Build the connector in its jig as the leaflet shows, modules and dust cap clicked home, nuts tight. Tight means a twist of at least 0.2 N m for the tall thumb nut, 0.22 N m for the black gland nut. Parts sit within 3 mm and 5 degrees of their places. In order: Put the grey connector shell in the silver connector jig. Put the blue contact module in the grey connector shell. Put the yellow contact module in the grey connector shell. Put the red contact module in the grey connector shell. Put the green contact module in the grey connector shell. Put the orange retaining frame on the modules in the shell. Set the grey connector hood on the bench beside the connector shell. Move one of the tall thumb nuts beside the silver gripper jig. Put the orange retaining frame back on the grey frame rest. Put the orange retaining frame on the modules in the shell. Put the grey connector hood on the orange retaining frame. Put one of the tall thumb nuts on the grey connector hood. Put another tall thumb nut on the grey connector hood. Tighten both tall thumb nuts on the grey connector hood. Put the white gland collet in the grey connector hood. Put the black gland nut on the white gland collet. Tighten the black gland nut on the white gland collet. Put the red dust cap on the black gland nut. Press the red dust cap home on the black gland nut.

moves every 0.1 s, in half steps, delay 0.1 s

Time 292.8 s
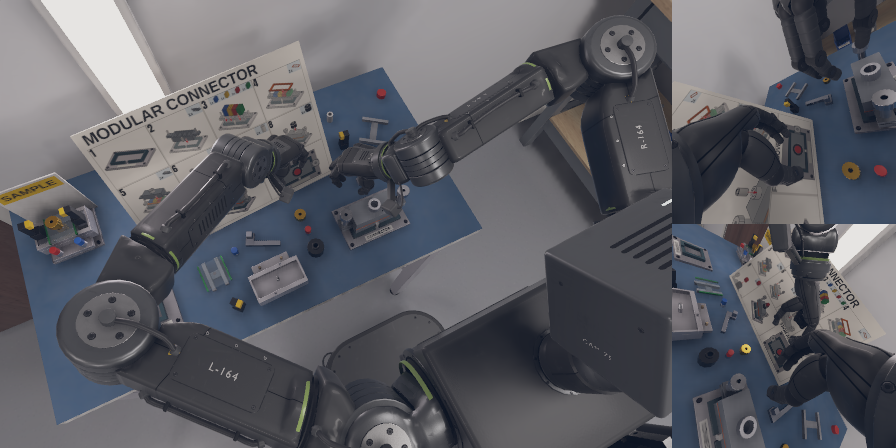C569 R511675333500600501412500547030t512518605i520561605m506561605r492534555l482533550e599614357 L482683346500600500447500415041t513488604i520434605m506434605r492466555l482467550e442617261

R499568470
R500558487
R502544494
R503528497500498500500
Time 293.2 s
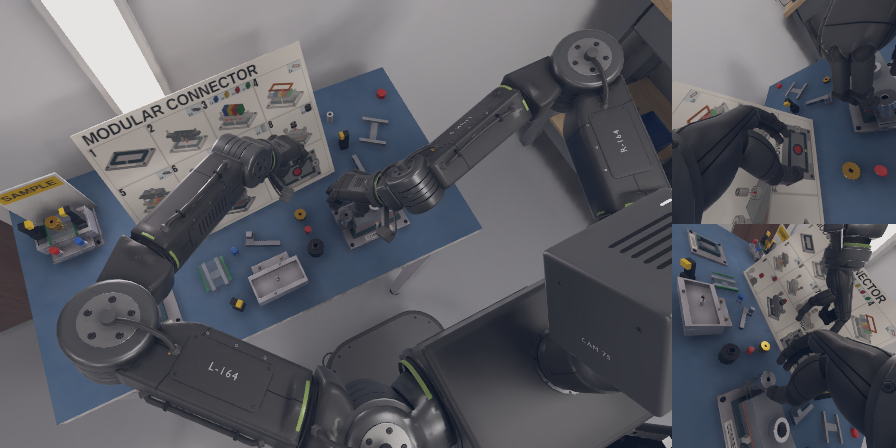C569 R510686328500600500411500546030t512518605i520561605m506561605r492534555l482533550e593621357 L482683346500600500447500415041t513488604i520434605m506434605r492466555l482467550e442617261

R503514499
hold
hold
hold
hold
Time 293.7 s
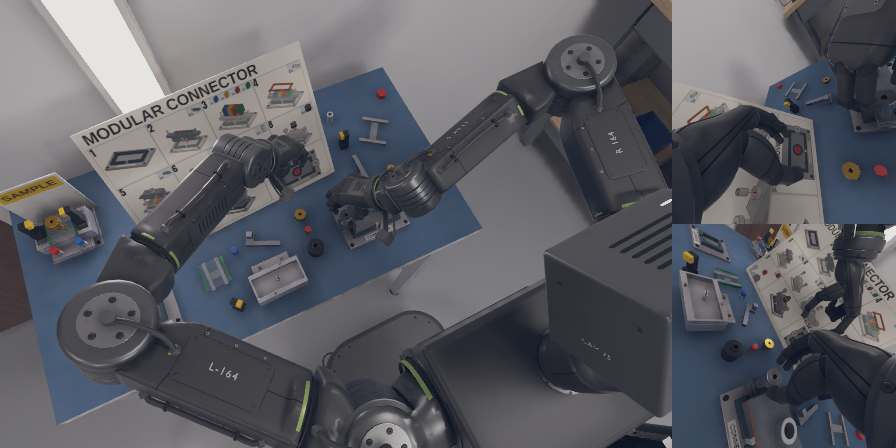C569 R510688327501600500411501545030t512518605i520561605m506561605r492534555l482533550e593624357 L482683346500600500447500415041t513488604i520434605m506434605r492466555l482467550e442617261

hold
hold
R504498499 L504498499
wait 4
R503504499
R501510496
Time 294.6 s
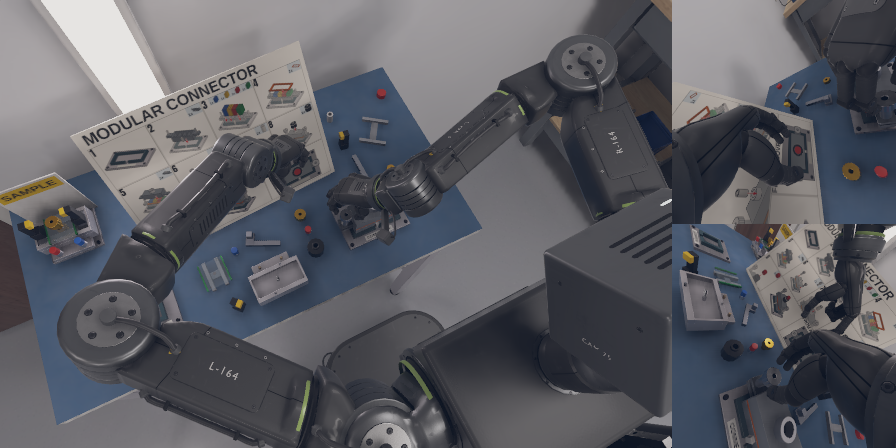C569 R511688328500600500411500545030t512518605i520561605m506561605r492534555l482533550e593624357 L482683346500600500447500415041t513488604i520434605m506434605r492466555l482467550e442617261

R501516496
R503516499
R503514499
R503510499
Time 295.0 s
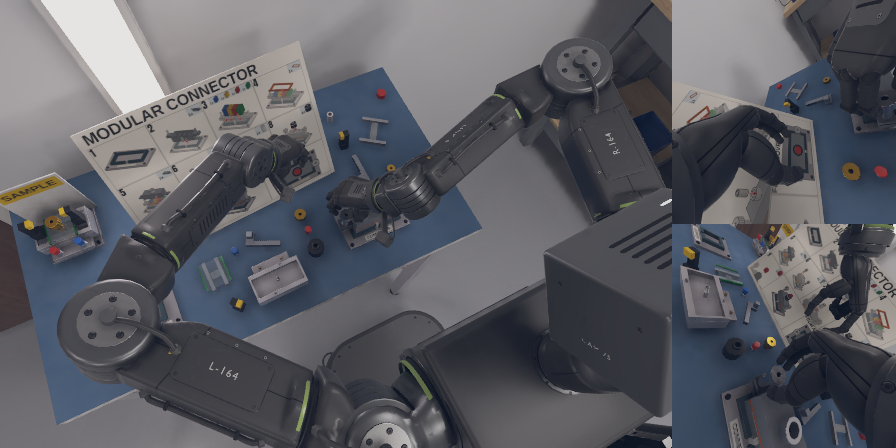C569 R510691327501600500411501545030t512518605i520561605m506561605r492534555l482533550e592625357 L482683346500600500447500415041t513488604i520434605m506434605r492466555l482467550e442617261

hold
hold
hold
Rt500506500i500496500m500496500
hold
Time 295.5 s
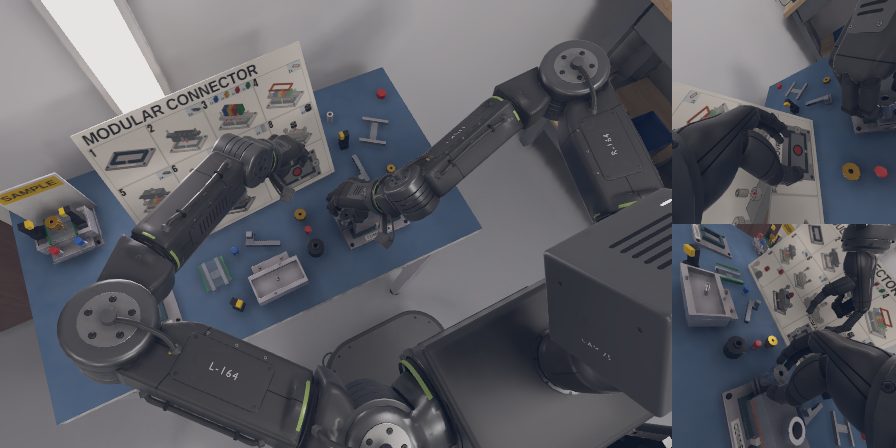C569 R510692327500600500411500545030t512518605i520561605m506560605r492534555l482533550e592626357 L482683346500600500447500415041t513488604i520434605m506434605r492466555l482467550e442617261

Rt500506500i500496500m500496500
Rt500505500i500495500m500496500
Rt500499500i501500500m500495500
Rt501507498i500497499m500498499
Rt501514495i499494498m499495497r500500498l500500498
Rt501515495l501500498
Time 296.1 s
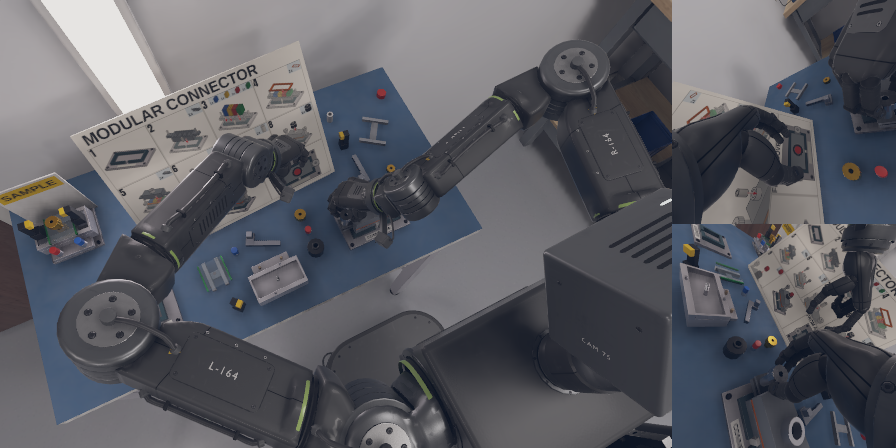C569 R510692327501600500411501545020t513524605i520557605m506556605r492534555l482533550e592626357 L482683346500600500447500415041t513488604i520434605m506434605r492466555l482467550e442617261

R503498499499508502500t501513496r500500498
R503500499499524502500t501513496i499493498r500500498l501500498e486500498
R501500498500536500500m500495499r500500498
R501500498500544500500t502514496i499492498r500500498l500500498e459482489
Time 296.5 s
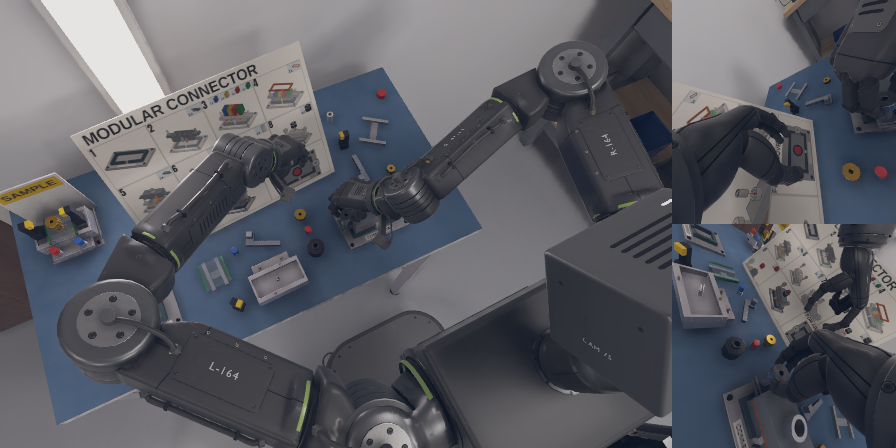C569 R511692327500600499414500552018t512526604i520557605m505555604r492534552l483533547e592627357 L482683346500600500447500415041t513488604i520434605m506434605r492466555l482467550e442617261

R501500498502546501500r500500498l500500498e452472484
R502500501502548501500t504516495i498492498m500494498r500500498e451464482
R502500501501548498500t505518494i498491498m500493497r500500498l500501498e447464476
R502500501501548498500t507518494r500500498e451464478
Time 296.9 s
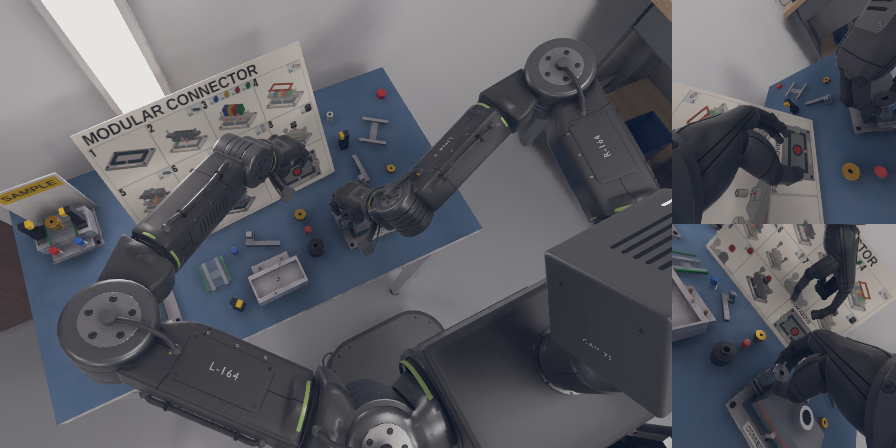C569 R511692327500600500431500572016t509526604i520556605m505555605r492534550l482533545e585623355 L482683346500600500447500415041t513488604i520434605m506434605r492466555l482467550e442617261

R502498501501548498500r500501498e448464472
R502498501502548501500t509518494l500501499e450462471
R503498499502548501500e450458467
R501498498500548500500e449458462
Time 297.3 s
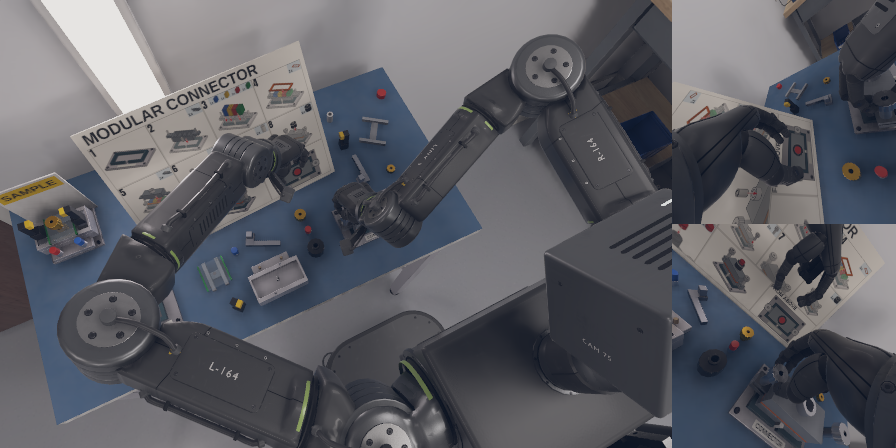C569 R511692327500600500454500589015t508527604i520555605m505554604r492535548l482534543e576617350 L482683346500600500447500415041t513488604i520434605m506434605r492466555l482467550e442617261

R501498498500540500500t511518494i498491497m500495498r499501499l500501499e457462465
R500498500500526500500
Rt511516494i498489496m500499500
R498498499
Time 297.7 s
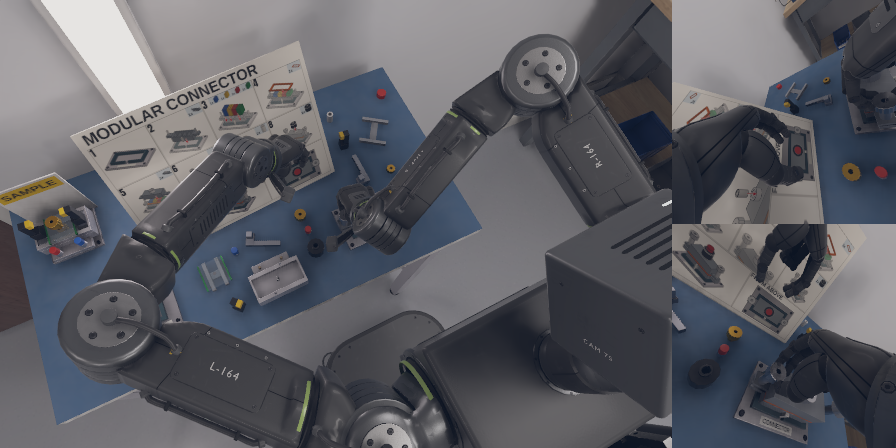C569 R511692327500600500473500596012t508528603i520556605m505551603r491536547l482535542e569611345 L482683346500600500447500415041t513488604i520434605m506434605r492466555l482467550e442617261

hold
Rt512516494
Rt509512496i498491498
Rt503504499i499497499e497492495
Rt500499500i500501500m500501500
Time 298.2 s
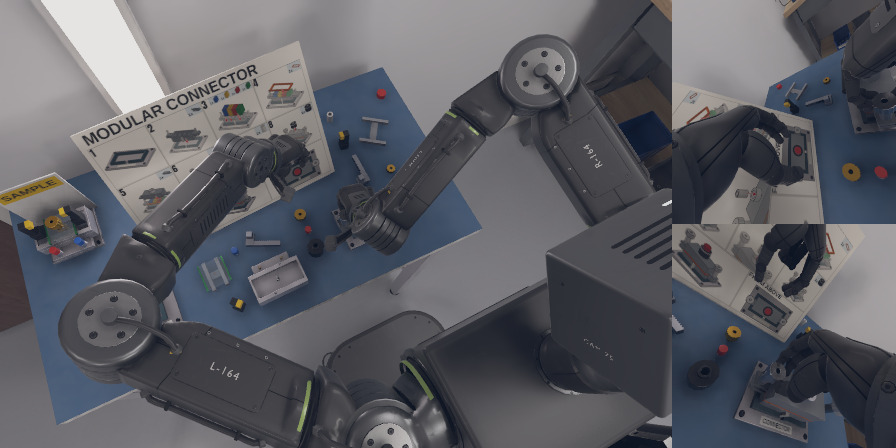C569 R511692327500600500474500597012t509528603i520556605m505551603r491536547l482535542e568610345 L482683346500600500447500415041t513488604i520434605m506434605r492466555l482467550e442617261

Rt500499500m500502500
R499496497t501499500i501502500m500503500
Rt503499500i500503500m500503500
Rt504494500i500505500m500505500r500500501l500499501
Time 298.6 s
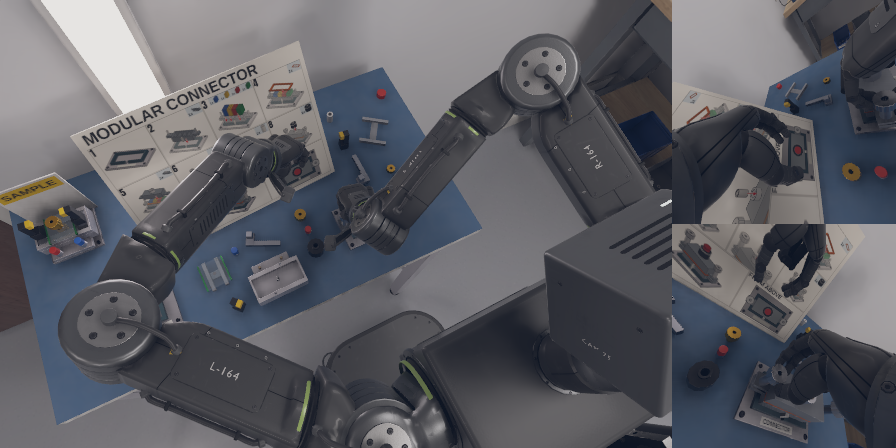C569 R511692327500600500474500597017t506525603i520557605m505553603r491536547l482535542e568609344 L482683346500600500447500415041t513488604i520434605m506434605r492466555l482467550e442617261

Rt506493501i500503500m500506501r500499504l501498502
Rt507493501i500501500m500505502r500499503l500499503
Rt504497501r500499505l500499503
R503500499500496500500t501499500r500499504l500499505e499494497
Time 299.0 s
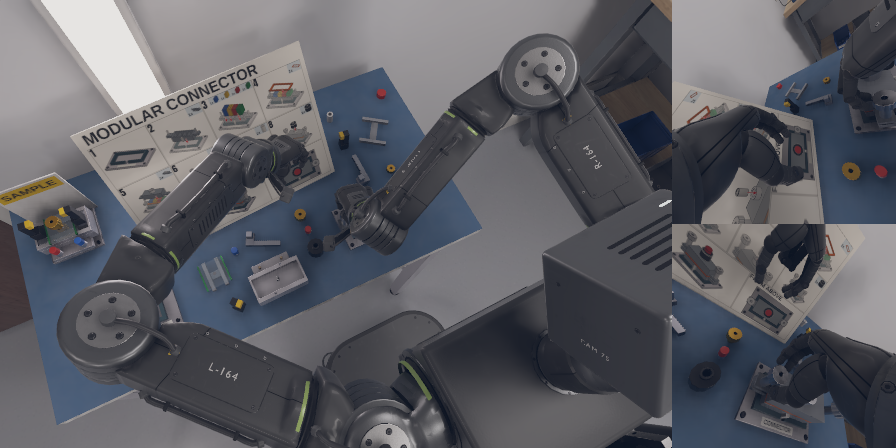C569 R510692327500600500474500597029t511519604i520561605m505559604r491535550l482534544e568609344 L482683346500600500447500415041t513488604i520434605m506434605r492466555l482467550e442617261

R501500496500484500500r500499504e504490499
R499498496500468500500r500500502e511478499
R501498496500438500500r500500502
R503498499500410500500m501501500l501500501e569504539
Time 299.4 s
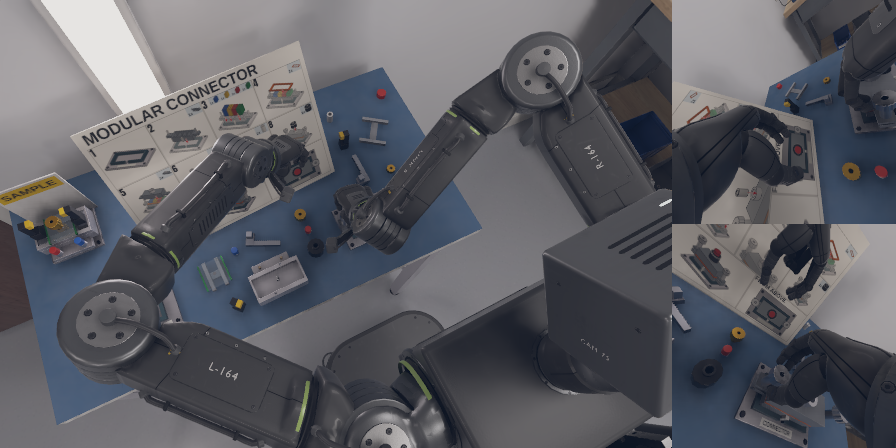C569 R510692327500600500466500594030t513518604i520561605m505560605r491534554l482533549e569607344 L482683346500600500447500415041t513488604i520434605m506434605r492466555l482467550e442617261

R503498497498390499500e603546565
R504498499499388502500e608556563
R504498501501418503500
hold
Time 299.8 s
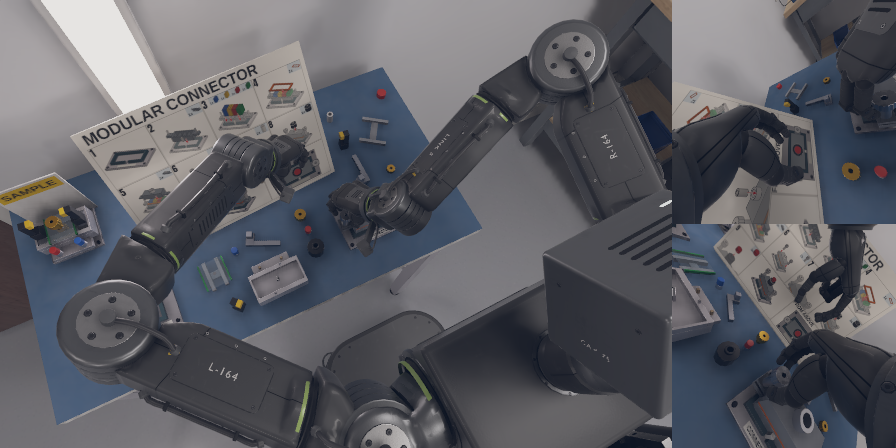C569 R510692327501600500421501561031t512518604i520561605m506561605r491534556l482532550e582611351 L482683346500600500447500415041t513488604i520434605m506434605r492466555l482467550e442617261

hold
hold
hold
hold
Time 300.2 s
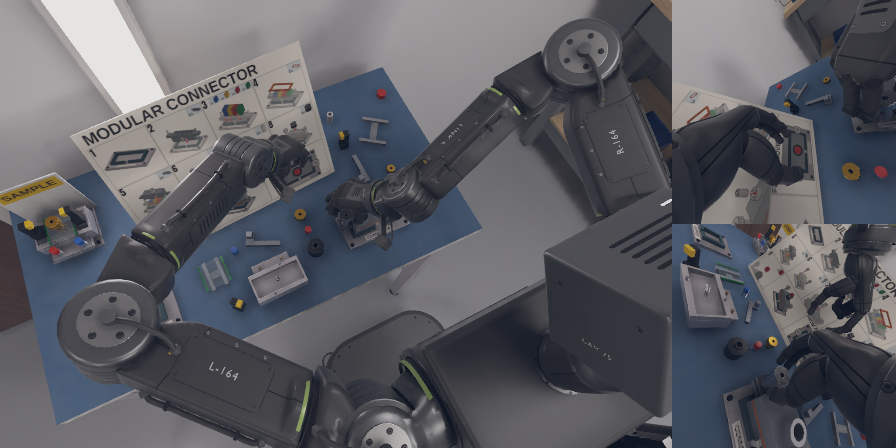C569 R510692327500600501411500545031t512518604i520561605m506561605r491534556l482532550e587612354 L482683346500600500447500415041t513488604i520434605m506434605r492466555l482467550e442617261

hold
hold
R501498496t500502500i500498500m500497500
Rt500504500i500496500m500495500
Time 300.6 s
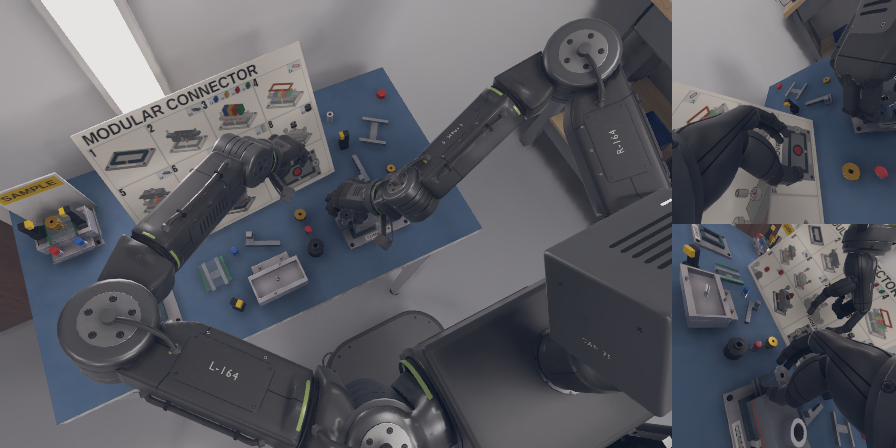C569 R510692327500600500411500545031t512518604i520561605m506561605r491534556l482532550e587613354 L482683346500600500447500415041t513488604i520434605m506434605r492466555l482467550e442617261

hold
Rt500504500i500496500m500495500
Rt500503500i500496500m500499500
Rt500503500i500496500
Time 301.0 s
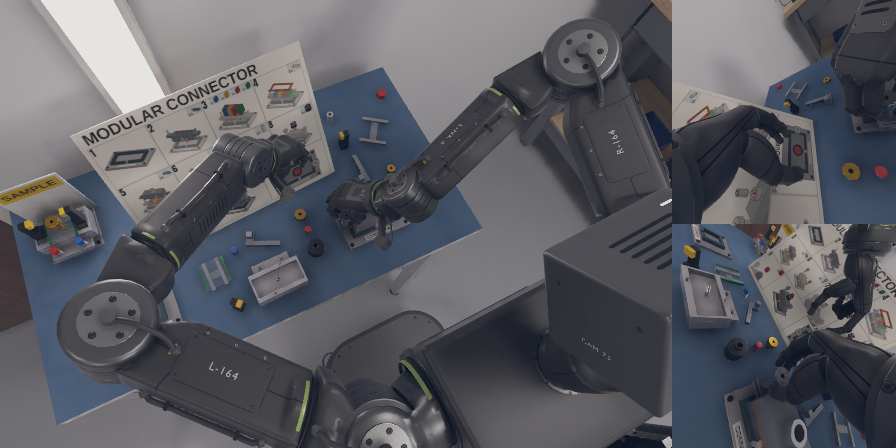C569 R510692327500600500411500545022t513522604i520556605m506557606r491534556l482532550e587612353 L482683346500600500447500415041t513488604i520434605m506434605r492466555l482467550e442617261

Rt500499500i500501500m499498499
Rt501507498i500498499m499494498r500500499l500500499
Rt501514496i499494498m499490497r500500497l500500498
Rt502517495i499493498m500490496
R503500499500502500500m500490496l501500498
R504500499500516500500t502518494i499494498m500489495r500500498l501501498
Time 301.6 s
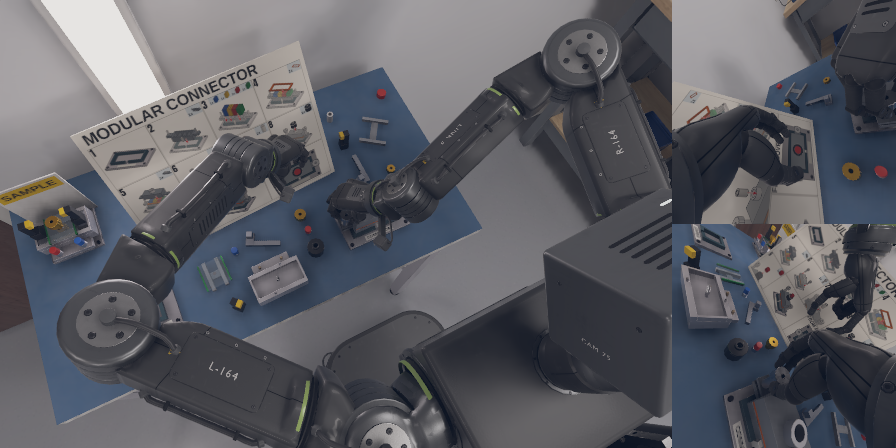C569 R510692327500600500411500545017t513524604i520552604m505556605r491534553l482532548e587613353 L482683346500600500447500415041t513488604i520434605m506434605r492466555l482467550e442617261

R503500499500530500500r500500498
R503500499500542500500t502519494i499493498m499488496r500500498l500500498
R503500499500546500500m499487495r500500498l500500498
R504502499500548500500
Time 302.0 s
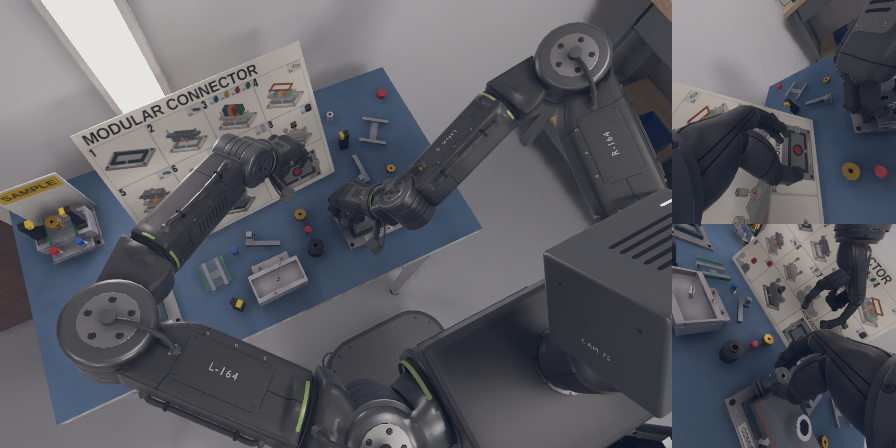C569 R510692326500600500420500560017t510524604i520552604m506556606r491534551l482533546e584614353 L482683346500600500447500415041t513488604i520434605m506434605r492466555l482467550e442617261

R504502501500548500500t506519494r500500498l500501498e466508489
R504502499500548500500e461492483
R504500499500548500500t509519494r500501498e456480475
R504500499500548500500e453472470
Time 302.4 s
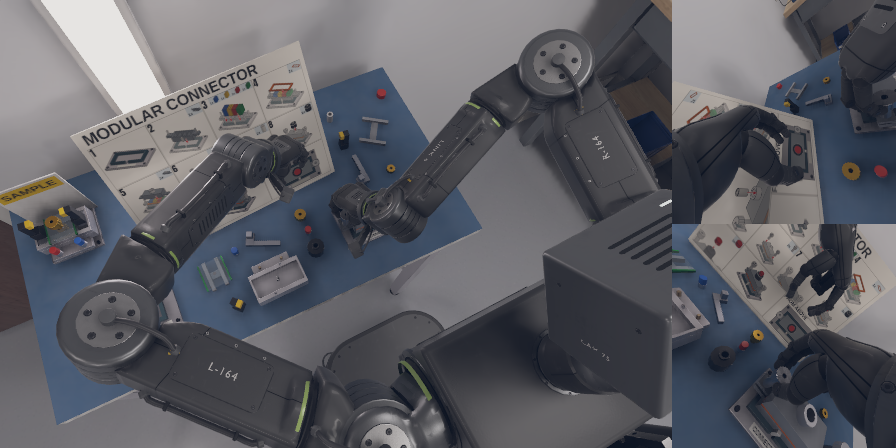C569 R509692326500600500439500579015t511526604i520550604m506557606r492534549l482534544e578615351 L482683346500600500447500415041t513488604i520434605m506434605r492466555l482467550e442617261

R506500502500548500500i498495499m498483494l500501499e452468466
R508500502500548500500e456472467 L506498500
R510500503501546498500
R510502503501534498500t502517494m500483493r500501499
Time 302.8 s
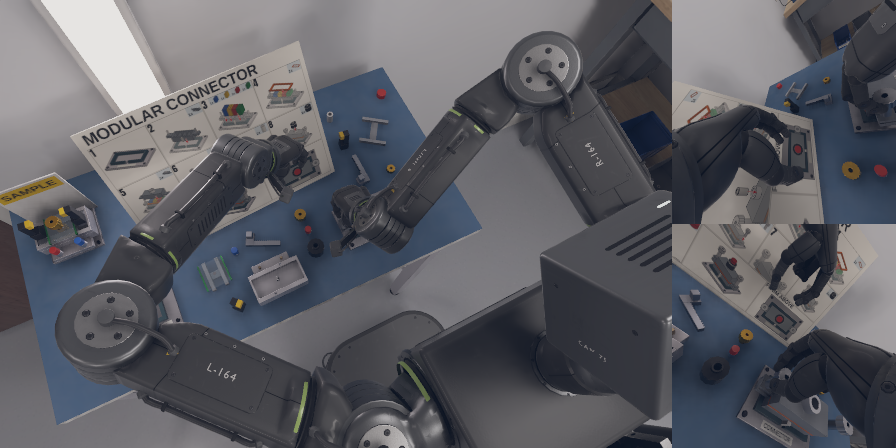C569 R509692326499600500463500593009t517530603i519547604m504556606r492535548l482535543e570610346 L482683346500600500447500415041t513488604i520434605m506434605r492466555l482467550e442617261

Rt497511496m500483492
Rt496510496
Rm499485494r500501499
Rt495509497i500500499m499487495
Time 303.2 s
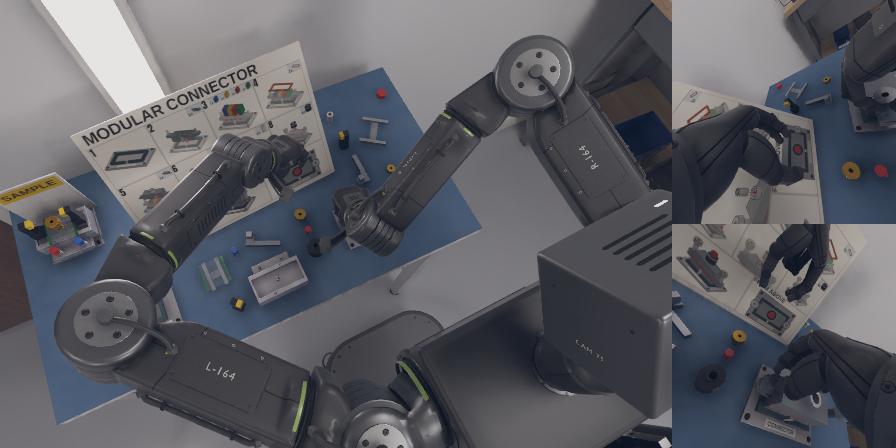C569 R509692326500600500473500596007t517531603i519547603m506555606r492536547l482535543e567610344 L482683346500600500447500415041t513488604i520434605m506434605r492466555l482467550e443617261

hold
R513502500t497504499i500500501m499493498
Rt500501500i500499500m500499500
Rt500499500i500499500m500501500
Ri499500499m500501499
Rt498498499i499501499m500501499r500499500
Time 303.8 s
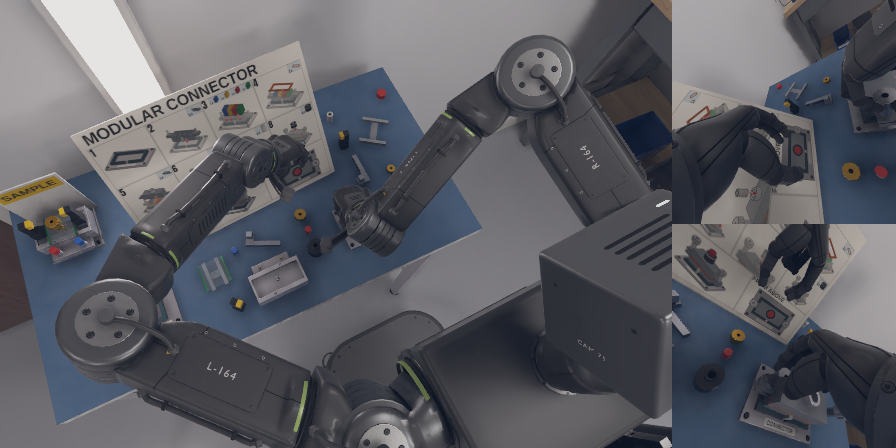C569 R509692327500600500474500596011t519530603i520549604m506557606r492536547l482535543e568610344 L482683346500600500447500415041t513488604i520434605m506434605r492466555l482467550e443617261

R506500500t498498500m500502500
Rt496492501i500507501m500505500r500499501l500499503
Rt494489501i500509501r500499505
Rt493489501i500510501m500501499l500498505
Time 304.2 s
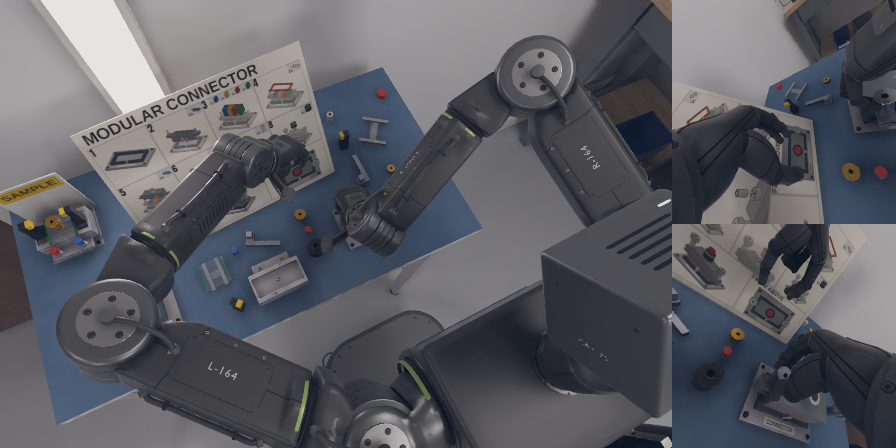C569 R510692327500600500474500597018t518526603i520553604m506560606r492535547l482535543e568610344 L482683346500600500447500415041t513488604i520434605m506434605r492466555l482467550e443617261

Rt495494501l500500503
R503498499500492500500t499499501i500501501l500500503
R503498499500478500500r500500502e508476496
R504498501500452500500t501502500i500498500
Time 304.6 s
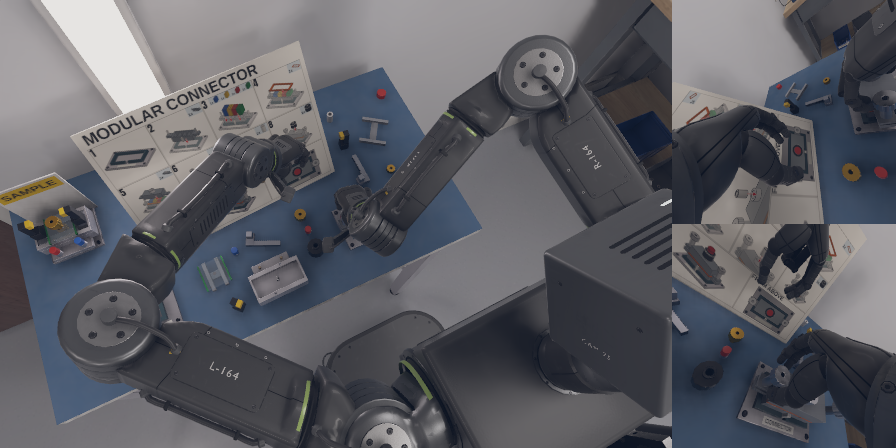C569 R510692327500600500473500596033t512516605i520563605m506561605r492534552l481534548e568610344 L482683346500600500447500415041t513488604i520434605m506434605r492466555l482467550e443617261

R504498501500422500500l501500501
R504498499500398500500r500500502e586520551
R504498499499386502500e609550565
R504498501499402502500l500499501
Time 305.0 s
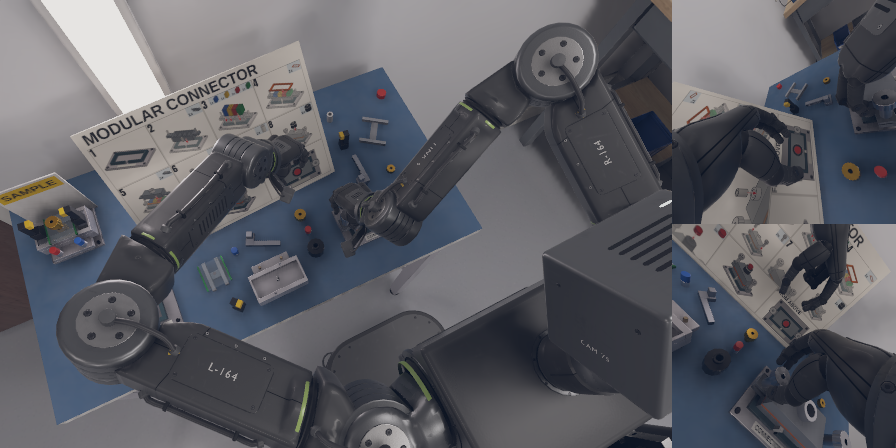C569 R510692327501600500439501579030t513518605i520561605m506561605r492534554l482533549e575607347 L482683346500600500447500415041t513488604i520434605m506434605r492466555l482467550e442617261

R504498501501438503500
hold
R501500496499492502500
hold
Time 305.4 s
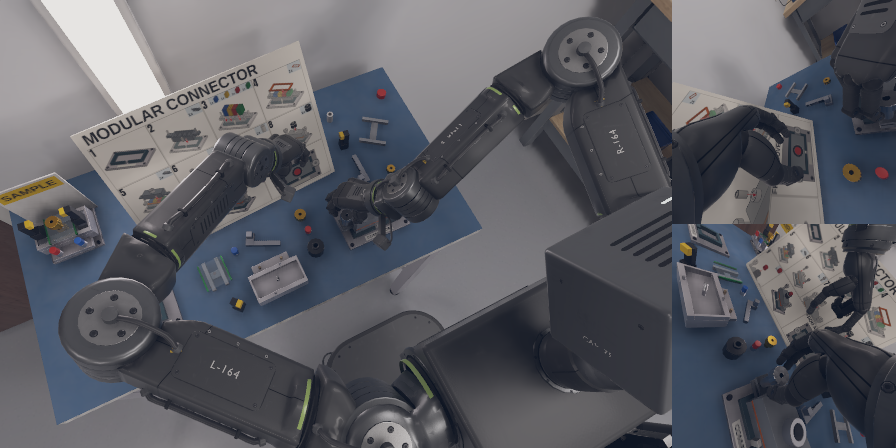C569 R510692327501600501411500546030t513518605i520561605m506561605r492534555l482533550e586612353 L483683346500600500447500415041t513488604i520434605m506434605r492466555l482467550e442617261

hold
R504498501
hold
hold
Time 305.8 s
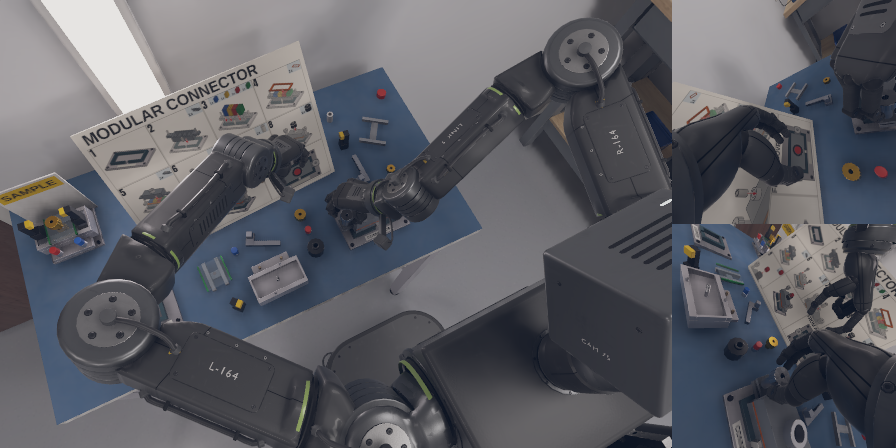C569 R510692327500600500411500545030t513518605i520561605m506561605r492534555l482533550e587612353 L482683346500600500447500415041t513488604i520434605m506434605r492466555l482467550e442617261

hold
R504500499t500503500i500497500m500498500
Rt500505500i500495500m500492500
Rt500505500i500495500m500496501
Rt500505500i500495500m500496500
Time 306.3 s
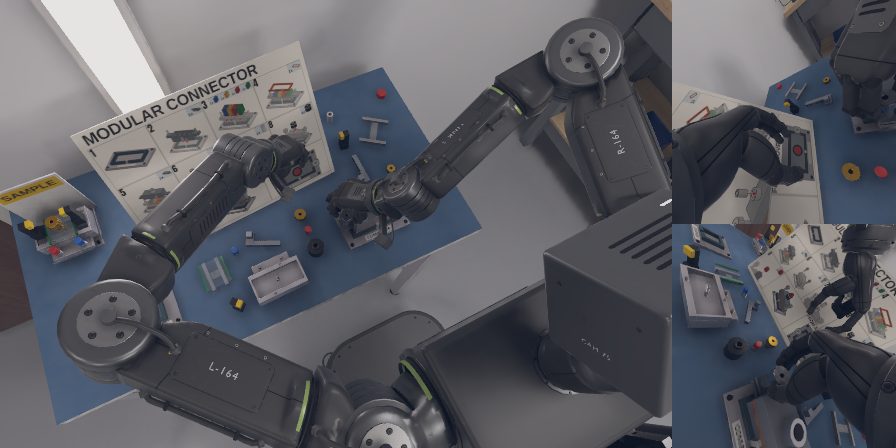C569 R510692327500600500411500545025t513521605i520558605m506559605r492534555l482533550e587612354 L482683346500600500447500415041t513488604i520434605m506434605r492466555l482467550e442617261

Rt500503500i500497500m499499500
Rt500507498i500497499m499496498l500500499
Rt501514495i499494498m499492497r500500498l501500498
Rt502519493i499491497m500490496
R503498499500502500500r500500498l501501498
R502498501500514500500t502518494i499491497r500500498l501500498
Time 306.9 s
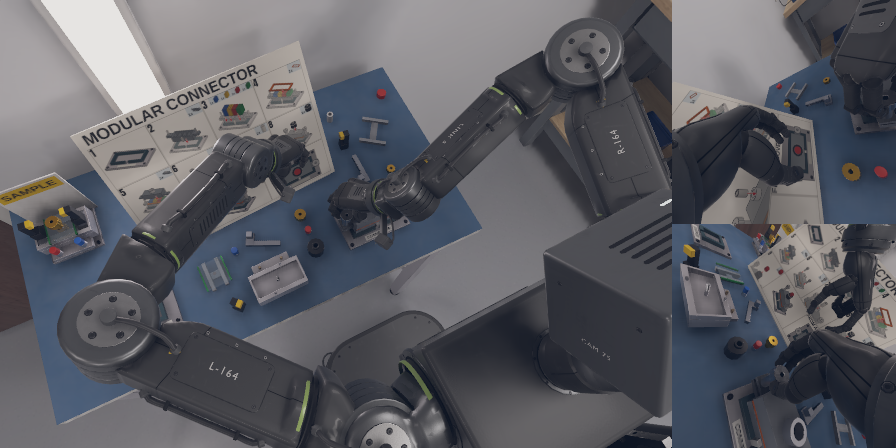C569 R510692327500600500411500545018t513525604i520555605m505555605r492534554l482533549e587612354 L482683346500600500447500415041t513488604i520434605m506434605r492466555l482467550e442617261

R503498499500530500500t501515496i498492498r500500498
R503500499500542500500t501512497i498494498m500493498r500500498l500500498
R503500499500546500500r500500498l500500498
R504500499500546500500t503512496i499493498r500500498
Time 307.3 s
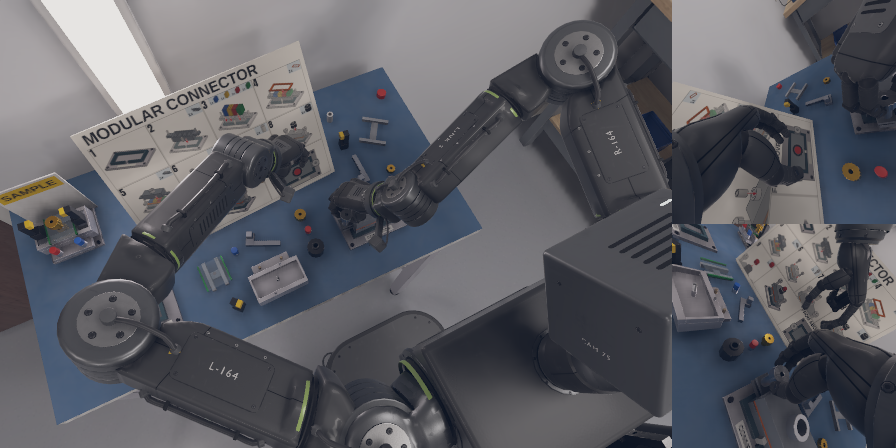C569 R510692327500600500418500557018t511525604i520555605m505555605r492534551l483533547e585613353 L482683346500600500447500415041t513488604i520434605m506434605r492466555l482467550e442617261

R504500499500544500500t505514496r500500498l500500498
R503500499502532501500t505513497r500500498
Rt506513496l500501499
Rt507515495i498492498m499492497r499501499l500501499
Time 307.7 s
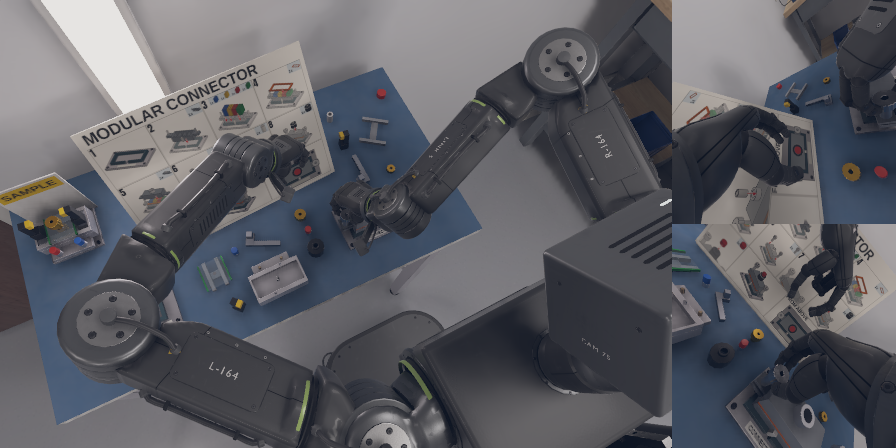C569 R510692327500600500434500576017t510525604i521555605m506555605r492534549l482533544e580616352 L482683346500600500447500415041t513488604i520434605m506434605r492466555l482467550e442617261

R503498499500502500500t507517494i498491497
Rt508518494i498490497m499491496r500501499l500501499
Rr500501499
R501500498500508500500t508520493i498489497m500490496e489492494
R501500498500524500500r500501499l500501500e470482482
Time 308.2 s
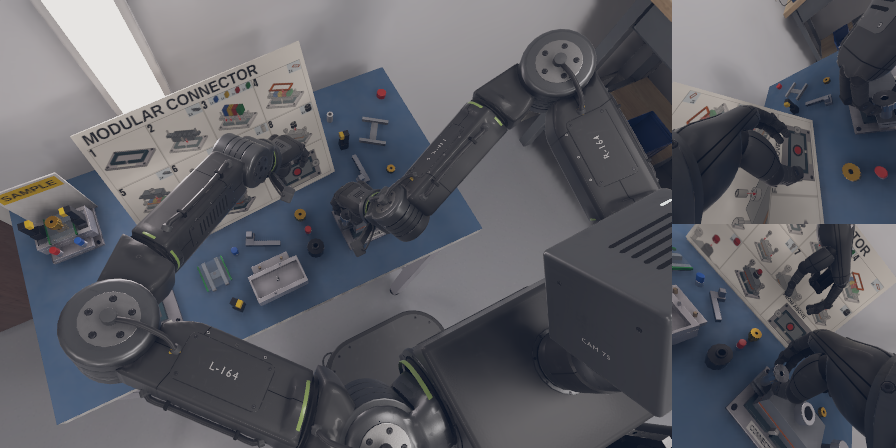C569 R511692327500600500436500577016t510525604i520554605m505554605r492535547l482534543e579616352 L482683346500600500447500415041t513488604i520434605m506434605r492466555l482467550e442617261

R501498496500538500500t509520492e458472474
R501500496500546500500t510521492e452468467
R499498497500548500500e449468462
R501498498500548500500t513520493i497489496m499489495
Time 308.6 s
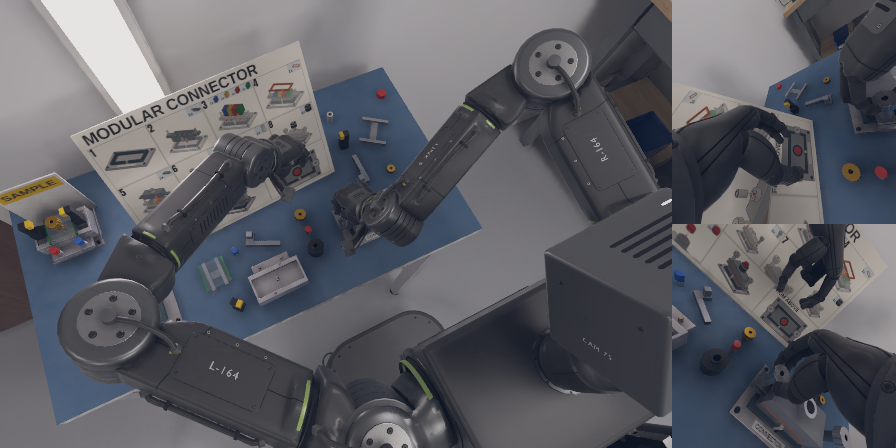C569 R510692327500600500451500587016t508526603i521554605m506555605r492536547l482535543e574612348 L482683346500600500447500415041t513488604i520434605m506434605r492466555l482467550e442617261

R501498498500540500500
Rt517521492m499488495
hold
R503498499500506500500
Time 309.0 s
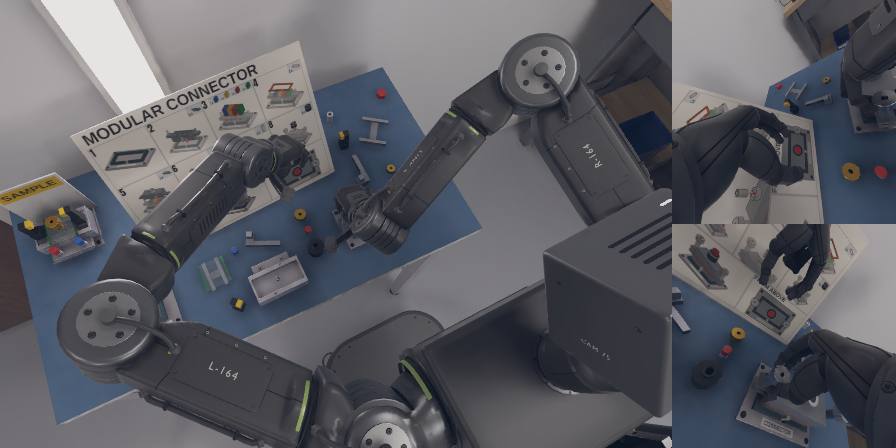C569 R510692327500600500471500596016t505526603i520553605m506555605r492536547l482535543e568610344 L482683346500600500447500415041t513488604i520434605m506434605r492466555l482467550e442617261

hold
hold
R501500498500516500500t518522491i497489496m498487495e485492487
R501500498500528500500t518523491e473484474
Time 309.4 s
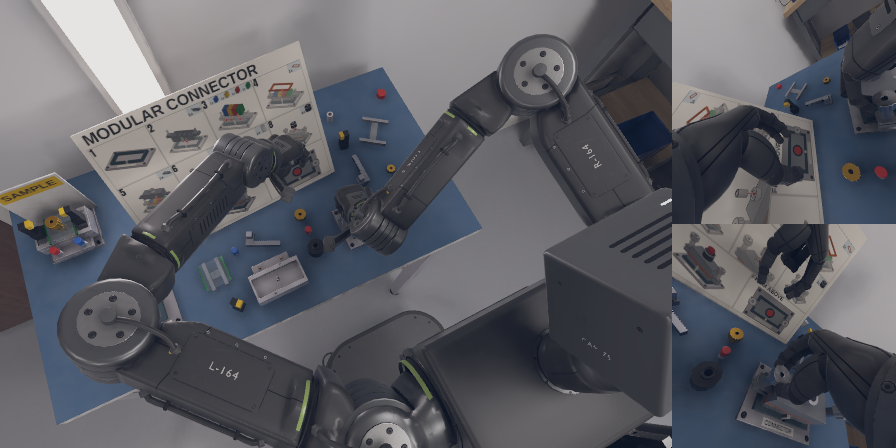C569 R510692327500600500473500596016t506526603i520553605m507555605r492536547l482535543e568610344 L482683346500600500447500415041t513488604i520434605m506434605r492466555l482467550e442617261

R501498498501538498500e463478465
R499498497500540500500e465480465
R499498497500530500500
hold
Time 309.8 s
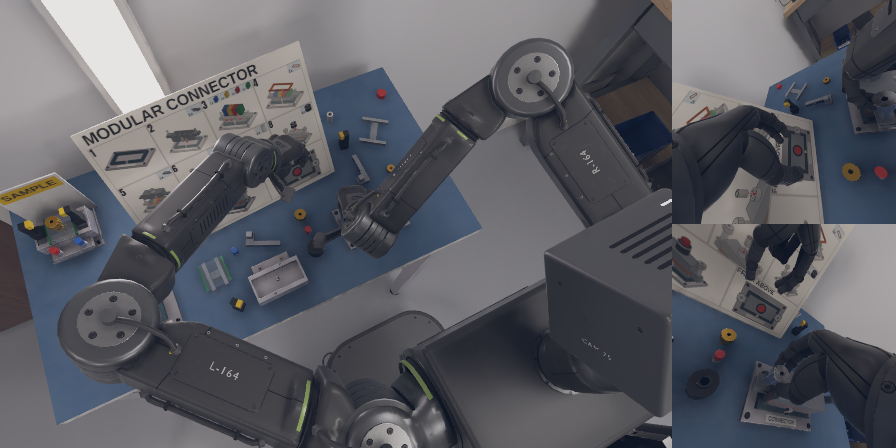C569 R510692327500600500490500599016t505526603i520554605m505554605r492536547l482535543e564606340 L482683346500600500447500415041t513488604i520434605m506434605r492466555l482467550e442617261

hold
R503498499500504500500
hold
hold
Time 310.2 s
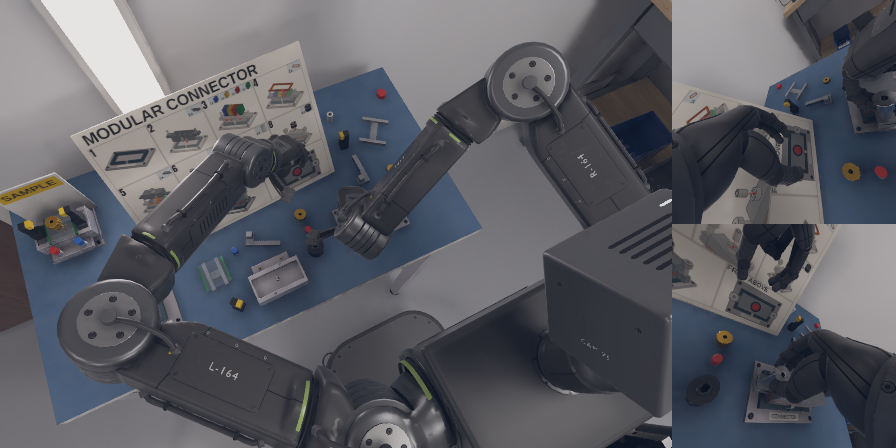C569 R510692327500600500497500600017t514525604i520553605m504555605r492536547l482535543e562606338 L482683346500600500447500415041t513488604i520434605m506434605r492466555l482467550e442617261

Rt506512496i499494498m500494497
Rt501500500i500499500m500499500
Rt500499500i500501500m500501500
Rt500498500i499502500m500501500
Rt500498500i499503500m500502500
Rt500498500i500503500m500502500
Rt500495500i500505500m500505500r500499503l500498502
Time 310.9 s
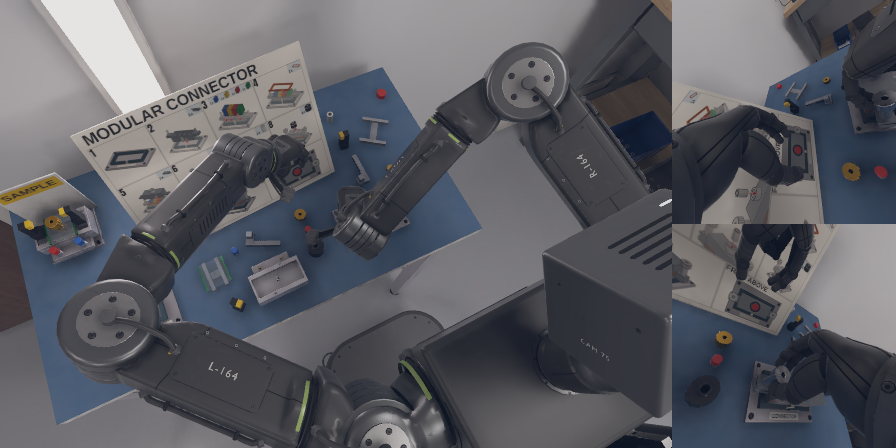C569 R509692327500600500498500600022t513522604i520556605m504558606r492536547l482535543e562606338 L482683346500600500447500415041t513488604i520434605m506434605r492466555l482467550e442617261

Rt500496500m501504500l500499502
Ri500502500m501501500r500498506l500498505
Rl500499503
Rt499500500r500500503
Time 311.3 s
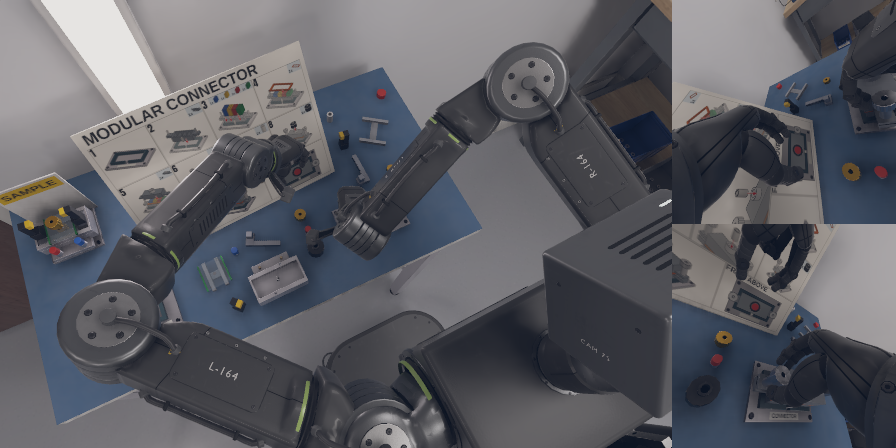C569 R510692327500600500498500600031t513518604i520561605m505562606r492535550l482534545e562606338 L482683346500600500447500415041t513488604i520434605m506434605r492466555l482467550e442617261

Rr500500503l501500503
hold
hold
hold
R503496499
